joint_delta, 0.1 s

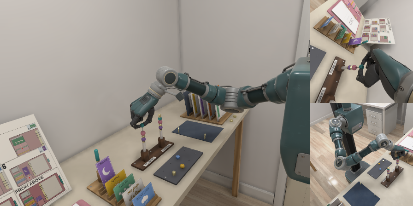R joints 59 31 -48 102 64 -76 -27, 579 -16 151, 33 -8 -94, 24 97 0, 5, tips 17 32 106, 18 60 108, 7 44 67, -10 41 60, -22 41 55. Torso joints 610. Base. Camera 91 488 480, 60 -74 -32, -79 -61 -8

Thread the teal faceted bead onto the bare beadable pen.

R499501500501500501500496t500502499i501496498m500500500l500500499 B500500500
